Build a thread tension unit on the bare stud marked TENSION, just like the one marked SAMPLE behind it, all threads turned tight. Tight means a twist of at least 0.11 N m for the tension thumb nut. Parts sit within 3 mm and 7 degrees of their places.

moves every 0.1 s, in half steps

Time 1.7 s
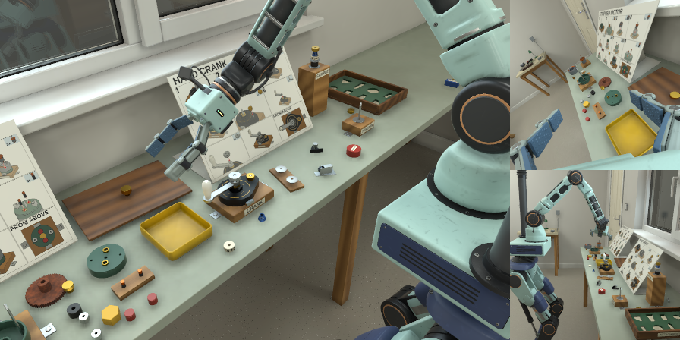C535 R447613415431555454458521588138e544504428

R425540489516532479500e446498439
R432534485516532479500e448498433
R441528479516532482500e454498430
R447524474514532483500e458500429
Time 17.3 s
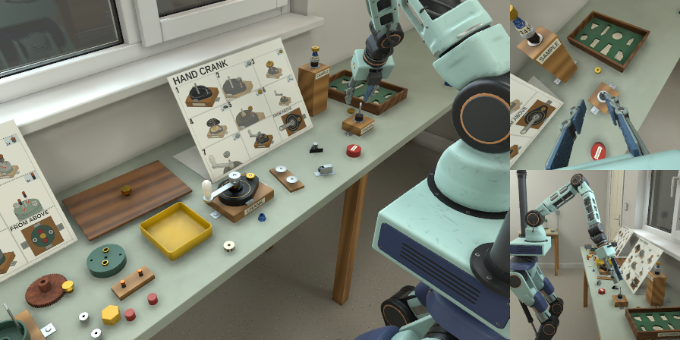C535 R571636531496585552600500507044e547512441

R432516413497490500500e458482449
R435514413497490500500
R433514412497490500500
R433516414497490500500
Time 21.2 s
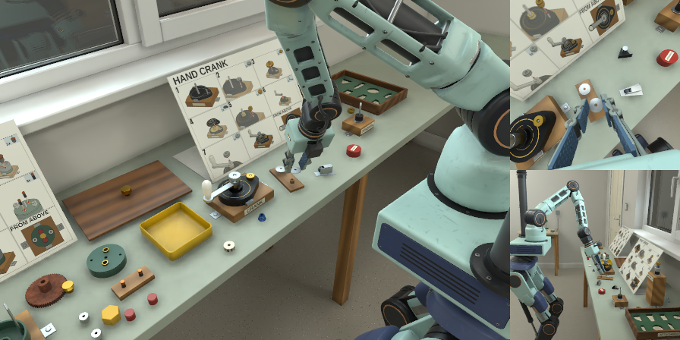C535 R523651472487587547596501526030e512518393

R561468577500516500500
R561470574500514500500
R563470573500514500500
R564470574500516500500
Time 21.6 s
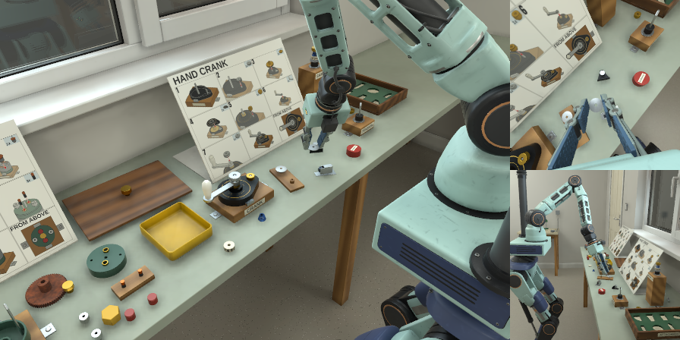C535 R537644489492588548599501515030e523511410

R564472574501516499500
R566472573501514499500
R566474570500514500500
R568476570500516500500
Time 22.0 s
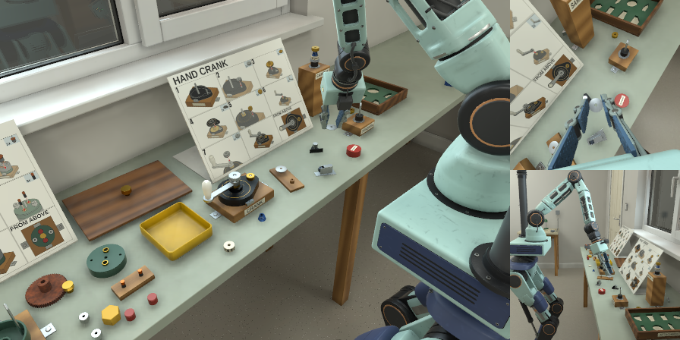C535 R551638505498587548600500504030e537505423

R567478566500514500500e587480555
R560482559500512500500e596480549
R556482554500512500500e580488539
R550486549500510500500e525506523
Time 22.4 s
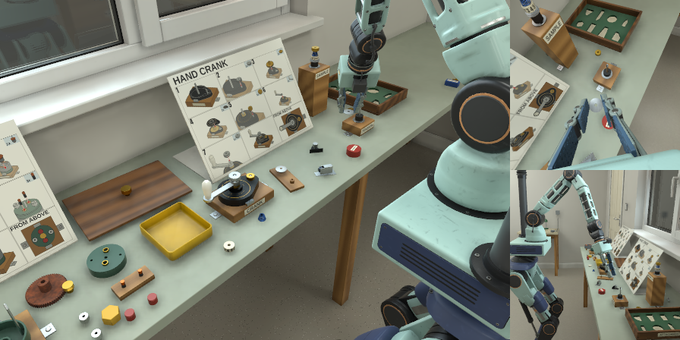C535 R565634518503588548600500494030e556501434

R548488543500508500500e484520515
R543494542500508500500
R539500546
R531510543501502499500
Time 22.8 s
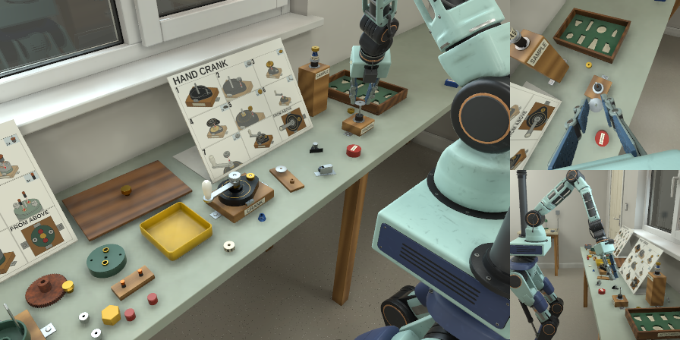C535 R575633528505588548599501489030e553507439

R521516538
R511514528
hold
hold
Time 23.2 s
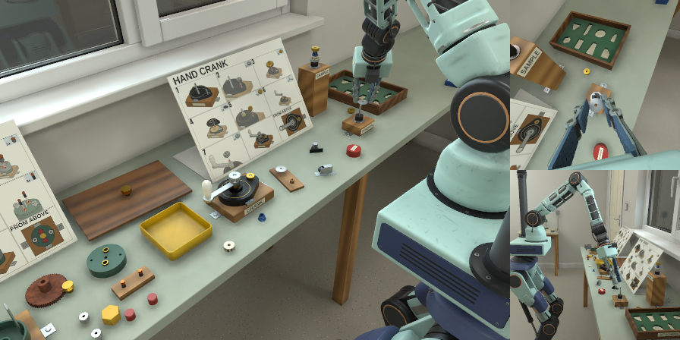C535 R577636534506588548599500488030e553511443

hold
hold
hold
R503502517
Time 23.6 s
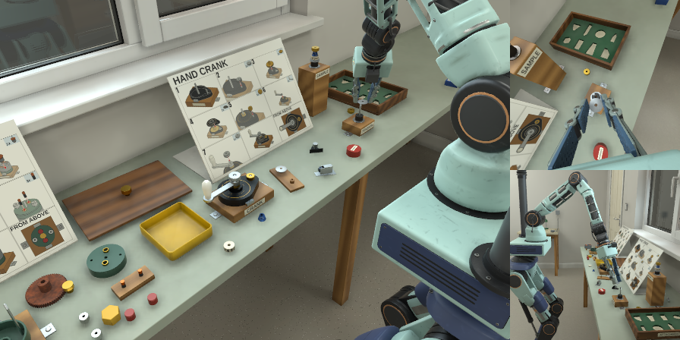C535 R577635535506587548599500488030e553511443

R504504533
R502506534
R501506524
R503508514
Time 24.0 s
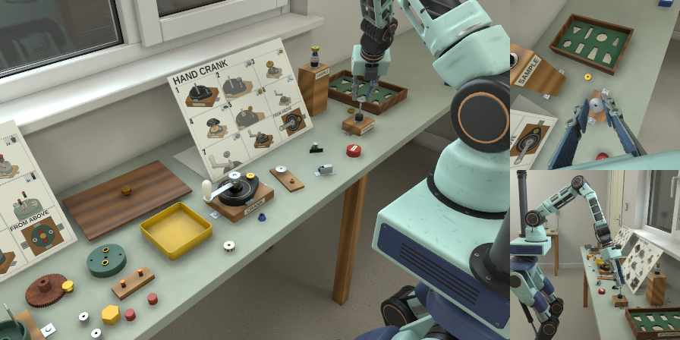C535 R578637541506588548599500488030e551516447

R501512507
R500512500
R499512499
hold
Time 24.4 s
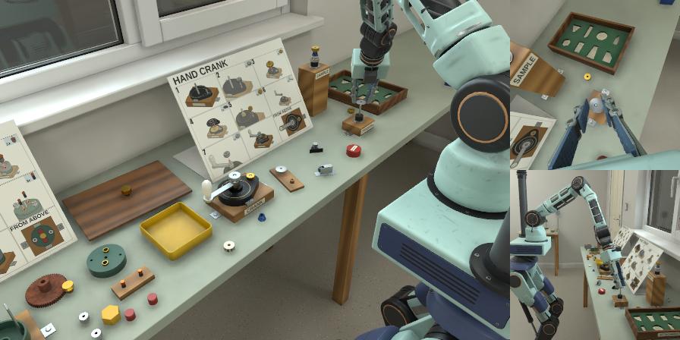C535 R578640541506587548599500488030e552518448

hold
hold
R500518500
R500536500
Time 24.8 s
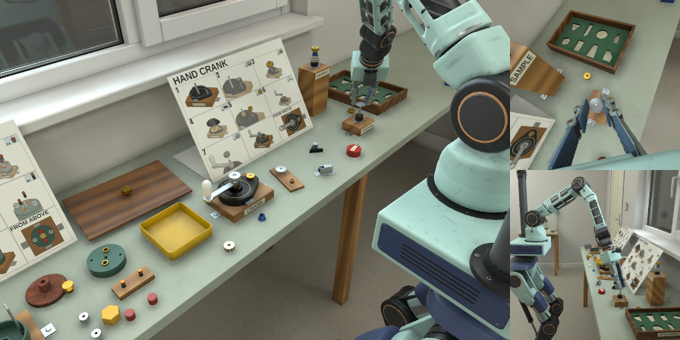C535 R578642541506588548599500488030e553518449

R500542500
R500538500
R500528500
R500516500
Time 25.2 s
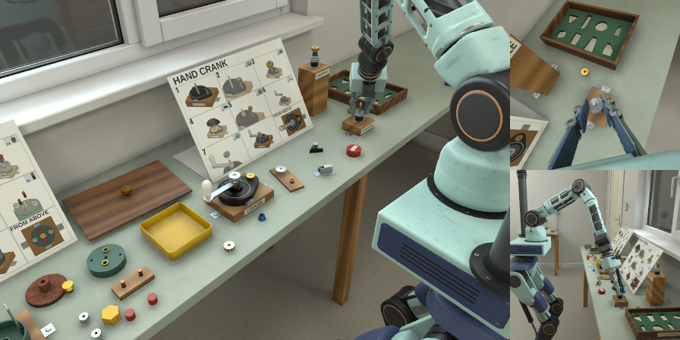C535 R578649541506587548599500488029e557522453

R500506500
hold
hold
R500502500499500501515
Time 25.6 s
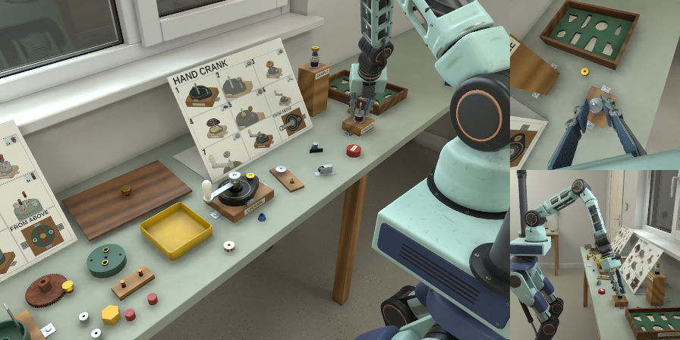C535 R578650541505587548599500488029e557522453

hold
R500500500
hold
hold
hold
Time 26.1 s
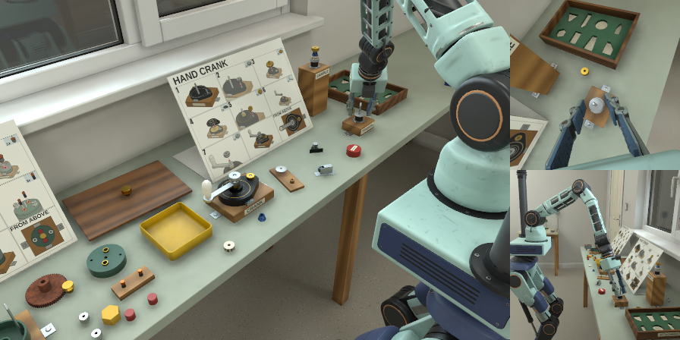C535 R578650541505588548599501488045e557522453

R500474500
R499448499
R490432490500494500500
R479432479500488500500
